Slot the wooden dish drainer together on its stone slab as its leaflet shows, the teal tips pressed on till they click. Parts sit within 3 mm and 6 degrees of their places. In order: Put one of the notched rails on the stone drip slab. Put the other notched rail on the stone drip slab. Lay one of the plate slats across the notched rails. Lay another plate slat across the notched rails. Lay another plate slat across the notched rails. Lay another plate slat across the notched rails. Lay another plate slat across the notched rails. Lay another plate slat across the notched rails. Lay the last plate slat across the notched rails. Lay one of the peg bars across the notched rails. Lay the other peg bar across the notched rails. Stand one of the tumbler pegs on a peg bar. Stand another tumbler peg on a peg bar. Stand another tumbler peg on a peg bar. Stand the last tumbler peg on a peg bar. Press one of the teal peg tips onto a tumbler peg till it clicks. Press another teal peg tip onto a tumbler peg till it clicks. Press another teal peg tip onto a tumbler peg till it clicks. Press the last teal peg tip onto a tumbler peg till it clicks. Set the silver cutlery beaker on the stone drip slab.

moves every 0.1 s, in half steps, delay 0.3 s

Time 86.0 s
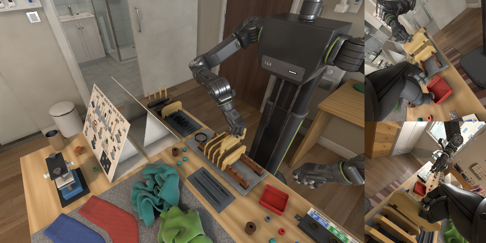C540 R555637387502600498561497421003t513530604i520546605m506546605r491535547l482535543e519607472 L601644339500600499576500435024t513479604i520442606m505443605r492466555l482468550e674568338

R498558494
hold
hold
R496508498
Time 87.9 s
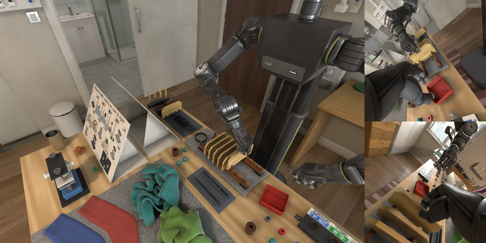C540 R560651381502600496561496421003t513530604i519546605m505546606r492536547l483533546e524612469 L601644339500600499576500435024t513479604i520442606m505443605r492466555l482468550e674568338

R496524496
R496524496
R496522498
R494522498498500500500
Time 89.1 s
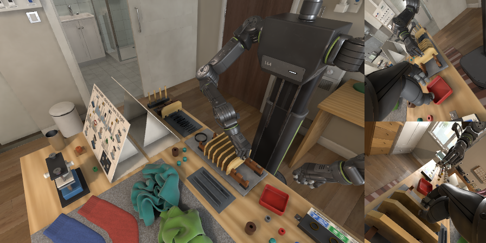C540 R560660381502600493564493423003t513530604i519546605m505546606r492536547l483533546e526616470 L601644339500600499576500435024t513479604i520442606m505443605r492466555l482468550e674568338

Rt501508497i499496498m500496498l500499501
R496504498t501500500i500500501m500499500l500500501
Rt500499500i500501500m500501500l500501500
R494500498t500499500i500502500m500502500l500501499
R494480498t500499499i500502499m500503499
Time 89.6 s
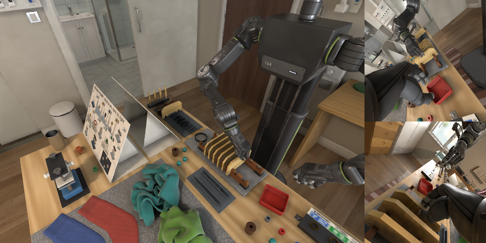C540 R560660381502600493564493423004t513530604i519546605m506546606r492536547l482533546e526616470 L601644339500600499576500435024t513479604i520442606m505443605r492466555l482468550e674568338

R492460502t500498500i500503500m500503500
R480454520t500495500i500506500m500507500r500500502l500500501
R462464542t500496501r500498505l501499502
R441482570502500500500t500498501m500504500r500499503
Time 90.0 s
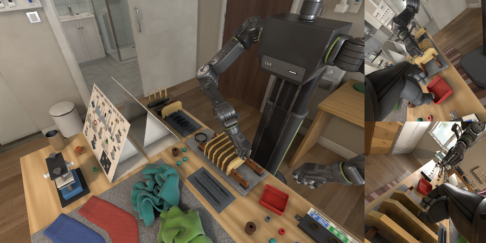C540 R560656381502600492564493423009t513528603i519549605m506549605r492536547l482534546e525615470 L601644339500600499576500435024t513479604i520442606m505443605r492466555l482468550e674568338

R427498589i501501500r500498505l501499502
R419508603504500500500r500500503
R415512609l500500501
R411512611504500500500r500500502l500500501
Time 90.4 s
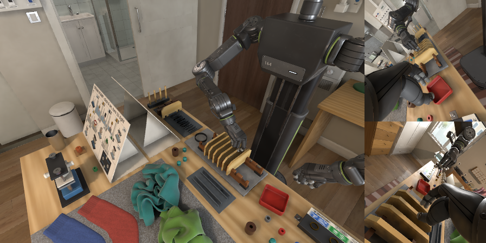C540 R552651391502600493563493423017t513524605i519554606m506554606r492535551l483533548e520612481 L601644339500600499576500435024t513479604i520442606m505443605r492466555l482468550e674568338

R411514611504500500500
R411514611504500500500l500500501
R411514613r500500501e497448624
R409512613504500500500
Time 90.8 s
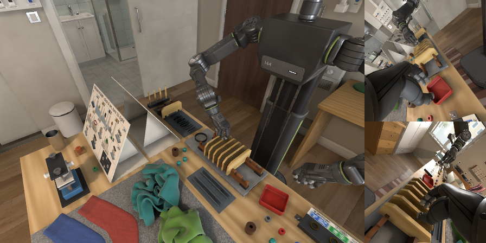C540 R539652409501600494563494423017t513524605i520554606m506554606r492534554l482532549e516608499 L601644339500600499576500435024t513479604i520442606m505443605r492466555l482468550e674568338

R409512613504500500500
R411514613r500499501
R409512611504502500500
R411512611
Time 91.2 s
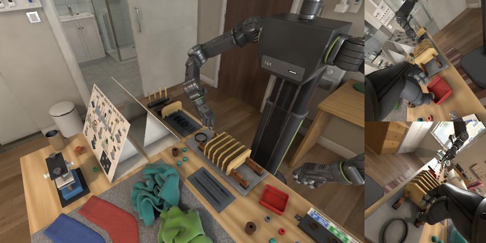C540 R525654429501600495563495423017t513524605i520554606m506554606r492534555l482532550e516602515 L601644339500600499576500435024t513479604i520442606m505443605r492466555l482468550e674568338

R409512611504502502500
R409512611
R409512613504500502500
R409512613
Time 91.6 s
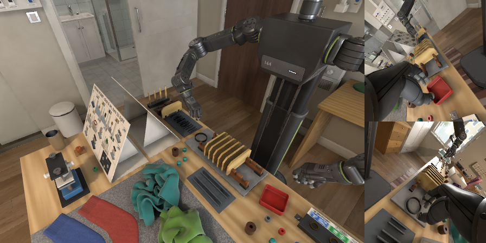C540 R511655447501600496562496422017t513524605i520554606m506554606r492533556l482532550e518596527 L601644339500600499576500435024t513479604i520442606m505443605r492466555l482468550e674568338

R409512611504502500500
R409512609504502502500
R411514607e514458542
R417520597504502502500e512466534
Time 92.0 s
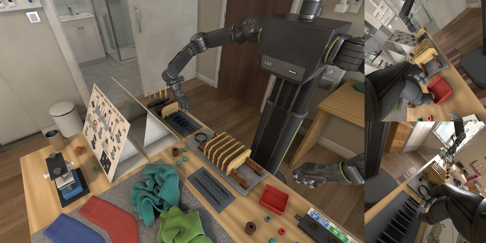C540 R496656467501600498562498422017t513524605i520554606m506554606r492533556l482532550e520591533 L601644339500600499576500435024t513479604i520442606m505443605r492466555l482468550e674568338

R429528583e506476524
R450546558
R468556532
R482548512
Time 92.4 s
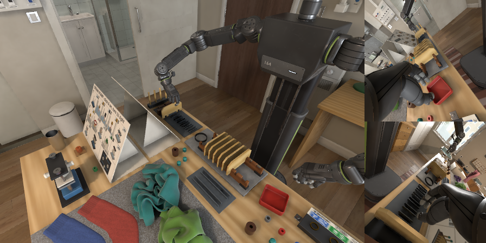C540 R484659483501600499561499421017t513524605i520554606m506554606r492533556l482532550e520590533 L601644339500600499576500435024t513479604i520442606m505443605r492466555l482468550e674568338

hold
hold
hold
R492508500
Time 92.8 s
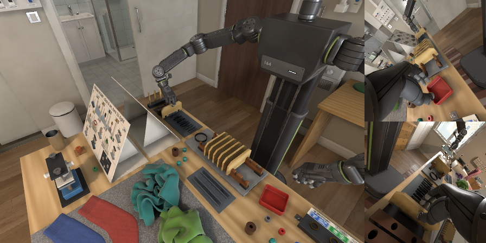C540 R481665488500600500561500421017t513524605i520554606m506554606r492533556l482532550e519594530 L601644339500600499576500435024t513479604i520442606m505443605r492466555l482468550e674568338

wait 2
R492508498t500506500i500494500m500494500
R492508496
Rt500506500i500494500m500494500
Rt500506500i500494500m500494500
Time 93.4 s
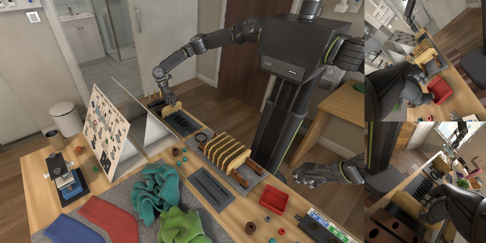C540 R481666488500600500561500421017t513524605i520554606m506554606r492533556l482532550e519594530 L601644339500600499576500435024t513479604i520442606m505443605r492466555l482468550e674568338

Rt500502500i500494500m500494500
Rt500504499i499497499m499498499
Rt501511496i498495498m499496497r500501498l500501499
R492504500t502518493i498494497m499495496r500500497l501500498
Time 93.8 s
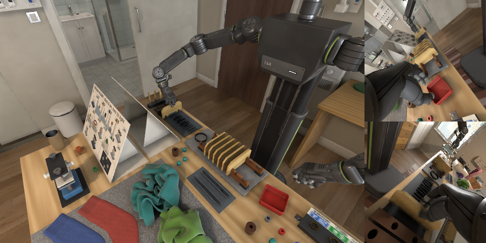C540 R481666487500600500561500421005t513530605i521548606m506548606r492533556l482532550e519594530 L601644339500600499576500435024t513479604i520442606m505443605r492466555l482468550e674568338

R492480500t502519492i498492496m499493496
R494452498t502518493i498490496m499491496r500500498l501500498
R504422484r500500498l500500498
R518410466r500500498
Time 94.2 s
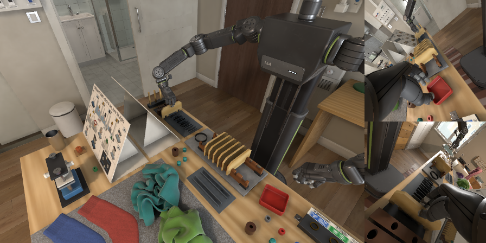C540 R481666487500600500561500421003t513531605i520547606m505547606r492534554l482533549e519593530 L601644339500600499576500435024t513479604i520442606m505443605r492466555l482468550e674568338

R540424438r500500498l500500498
R559450412
R571472393498500498500r500500498l500501498
R579482385
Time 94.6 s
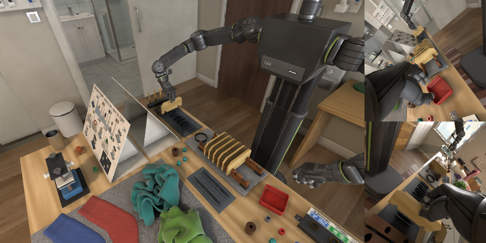C540 R483653484499600500561501421003t513531605i521547606m504547606r492534551l482533547e520587535 L601644339500600499576500435024t513479604i520442606m505443605r492466555l482468550e674568338

R581486383t501517493r500500498l500501498
R581488385e500492504
R581488383496500498500e494498492
R581488383r500501499l500501499
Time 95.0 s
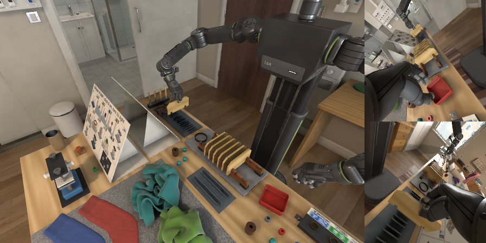C540 R495647467500600501561501421003t513531605i521547606m504547606r492533549l482534544e519588534 L601644339500600499576500435024t513479604i520442606m505443605r492466555l482468550e674568338

R581488383
R579490383498500498500
R579488385
R579488385498500498500r499501499
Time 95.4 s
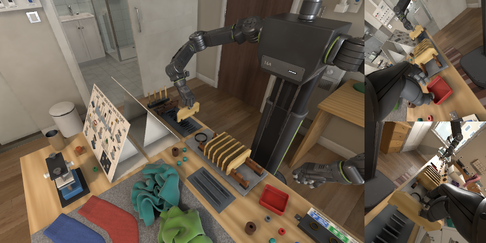C540 R510644448500600500561500421003t512531604i520546606m504547606r492534548l482534543e517592527 L601644339500600499576500435024t513479604i520442606m505443605r492466555l482468550e674568338

R579488385
R579488383496500498500e489522428
R579488383
R579486383
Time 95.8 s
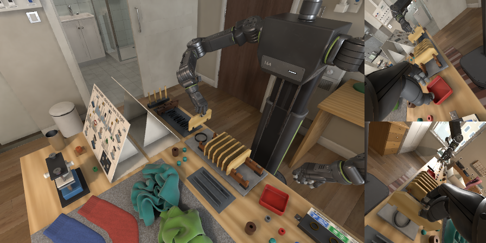C540 R524642429501600499562499421003t512531604i520546606m504547606r492535547l482535543e514599513 L601644339500600499576500435024t513479604i520442606m505443605r492466555l482468550e674568338

R581486383
R581488385
R579488385
R579490385498500500500
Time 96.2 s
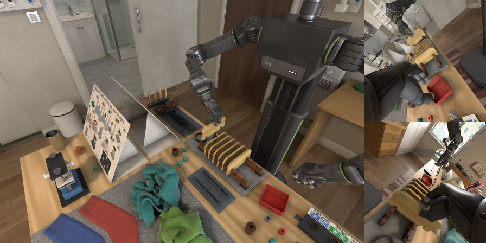C540 R538639410502600499562498421003t512531604i520546606m504547606r491535547l482535543e513603495 L601644339500600499576500435024t513479604i520442606m505443605r492466555l482468550e674568338

R579492385
R577502389496500498500i497490495r500501500
R561532408
R543564432
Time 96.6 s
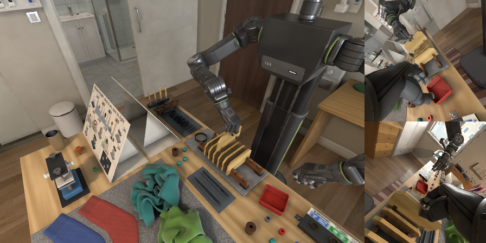C540 R552637391502600498562497421003t512531604i520546606m504547606r491535547l482535543e517605474 L601644339500600499576500435024t513479604i520442606m505443605r492466555l482468550e674568338

R520584462
R506582482
R498560494
hold
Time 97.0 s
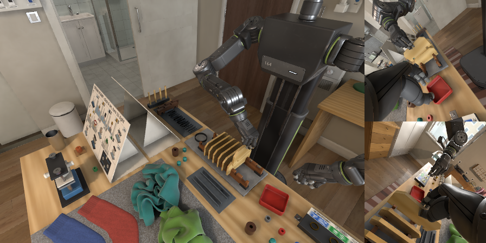C540 R563642376503600497562496421003t512531604i519546605m504547606r491536547l482535543e524609463 L601644338500600499576500435024t513479604i520442606m505443605r492466555l482468550e674568338

hold
hold
hold
hold
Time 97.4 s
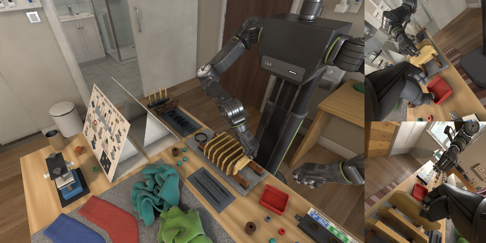C540 R564651375503600497562495421003t512531604i519546605m504547606r491536547l482535543e526612463 L601644339500600499576500435024t513479604i520442606m505443605r492466555l482468550e674568338

Rt503517494i499490497m500491495l501499502
hold
Rl501499503
hold
Rl501499502
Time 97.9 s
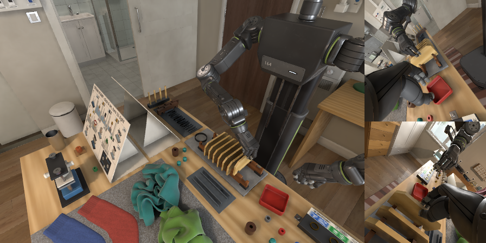C540 R564651375503600496562495421003t512531605i520546606m504547606r491536547l482534543e526612463 L601644339500600499576500435024t513479604i520442606m505443605r492466555l482468550e674568338

hold
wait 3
R496510500500506500500
R496516502500510500500
R496520502
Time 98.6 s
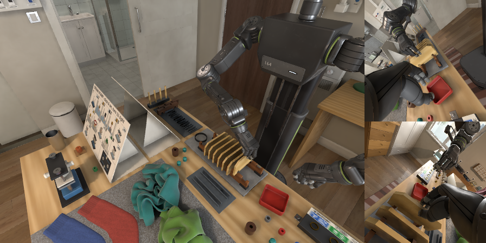C540 R564651375503600496562495421003t512530605i521546606m504546605r491536547l483533546e526612463 L601644339500600499576500435024t513479604i520442606m505443605r492466555l482468550e674568338

R498522500
R496524498
R496524496502500500500
R496524496
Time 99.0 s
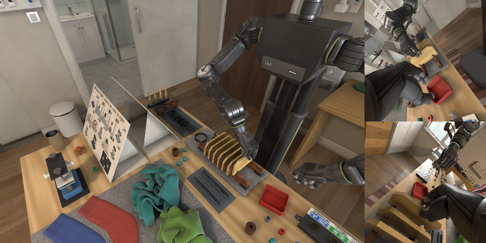C540 R564652376503600496558495419003t512530605i521546606m504546605r491536547l483533546e526613464 L601644339500600499576500435024t513479604i520442606m505443605r492466555l482468550e674568338

R496524496
R496524496502500502500
R496524496504500502500
R496524496
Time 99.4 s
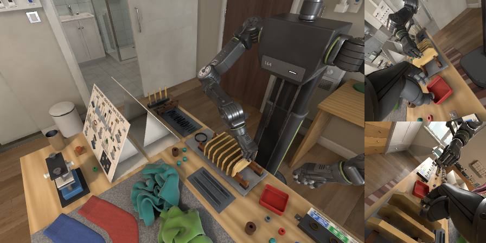C540 R564656376503600497558496418003t512530605i521546606m504546605r491536547l483533546e527614464 L601644339500600499576500435024t513479604i520442606m505443605r492466555l482468550e674568338

R496522496
R496516496
hold
hold
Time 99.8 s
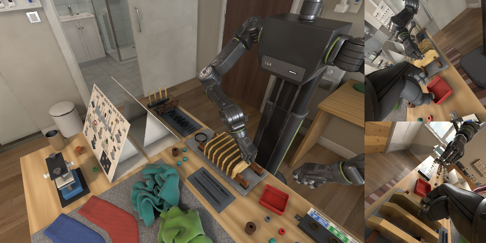C540 R564659376502600498558497418003t512530605i521546606m504546605r491536547l483533546e529615463 L601644339500600499576500435024t513479604i520442606m505443605r492466555l482468550e674568338

Rt502513496i498493498m500494497l500499501
Rt501505499i499498499m500498499 L494504500
R496504498t500499500i500501500m500501500l500501500 L480506516
R496500498t500499500m500501500l500501499 L462508538
R494480498t500498500i500502500m500502500 L442510562
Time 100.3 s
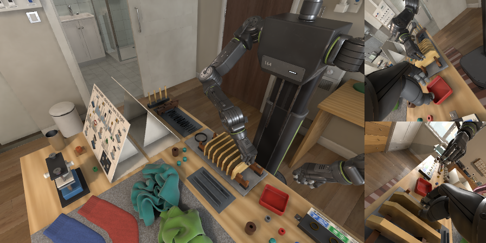C540 R564660375502600498558498418003t512530605i521546606m504546605r491536547l482532546e529615463 L601644339500600499576500435024t513479604i520442606m505443605r492466555l482468550e674568338

R492458502t500498500i500502500m500502500e476480512 L425510577
R478450522502500500500t500495500i500507500m500505500r500499501l501500501 L415510587
R462454546502502500500m500505500r500500503l500500501 L413512591
R441468576502504500500t501498500m501504500r500498505l501499502 L411512593e440492486
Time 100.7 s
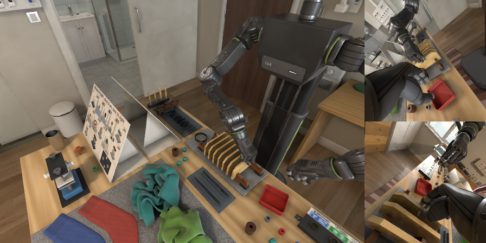C540 R564658376502600498558498418008t512528605i521548606m504548606r491536547l482533546e528614463 L595645346500600499576499435024t513479604i520442606m505443605r492466555l482468550e668569335

R427478595502506500500t501500499i499502499r500499503l500499502e467490572 L411512595e432496487
R419488607502508500500r500498503l500500501e455482630 L409512593e426502491
R415490613502508500500r500499503l500500501 L409512593
R415490615502508498500r500499503 L409512591
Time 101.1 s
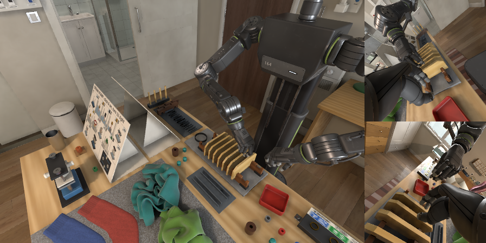C540 R558650384501600498556498417017t512524605i521554606m505554606r492535551l482532547e521611474 L580646361500600499576499435024t513479604i520442606m505443605r492466555l482468550e653569332

R413490615502508498500l501500501 L409512591
R413490615502508500500r500500502 L409512591
R413490615502508500500l500500501 L409512593
R415490615502508500500 L409510591
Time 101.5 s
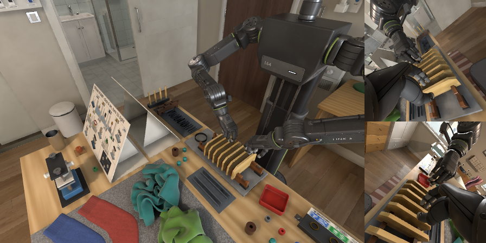C540 R545647403501600499552499415017t513525604i520554605m505554606r492533554l482532549e515606494 L566647378500600499576499435024t513479604i520442606m505443605r492466555l482468550e634571332

R413490615504508500500 L413510587
R413490615504508500500l500501500 L425510573e426520533
R413490613 L440510558
R415490611502508500500 L460508534
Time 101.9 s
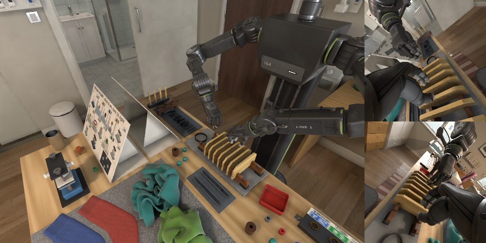C540 R531645422501600499548499412017t513525604i520554605m505554606r492533555l482532550e514599515 L551649394500600499576499435024t513479604i520442606m505443605r492466555l482468550e615575337

R419490607502508500500
R427490593
R441492574502506500500 L496504494502500498500
R462496544
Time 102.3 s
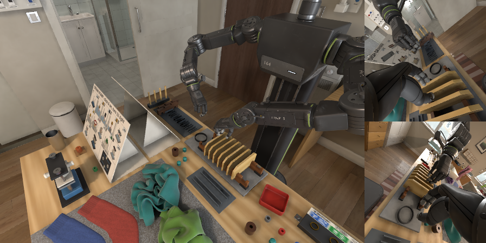C540 R517643442501600500544499410017t513525604i520554605m505554606r492533556l482533550e518589530 L542649404500600499576500435024t513479604i520442606m505443605r492466555l482468550e606577342

hold
hold
R494504498
hold
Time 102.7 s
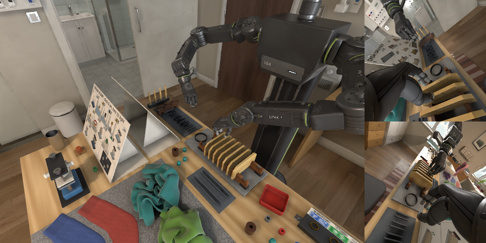C540 R509641454501600500541500409017t513525604i520554605m505554606r492533556l482533550e520585537 L542649405500600500576500435024t513479604i520442606m505443605r492466555l482468550e606577342

hold
B500498500
B500492500
B500484500
B500475501
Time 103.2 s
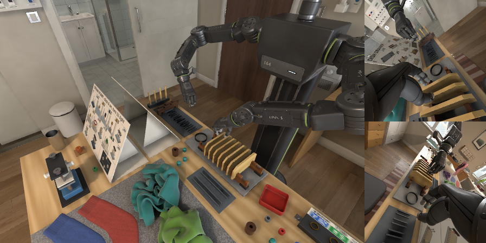C540 R508641454501600500541500409017t513525604i520554605m505554606r492533556l482533550e520585537 L542649405500600500576500435024t513479604i520442606m505443605r492466555l482468550e606577342

B499467501
B499459501
B499452501
B500447502
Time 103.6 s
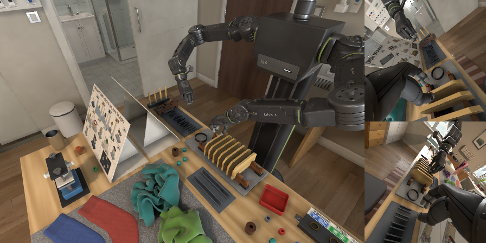C540 R503641461500600501541500409017t513525604i520554605m505554606r492533556l482533550e514585544 L536649412500600500576500435024t513479604i520442606m505443605r492466555l482468550e600577350

B500443502
B499440501
B499437501
B499436501
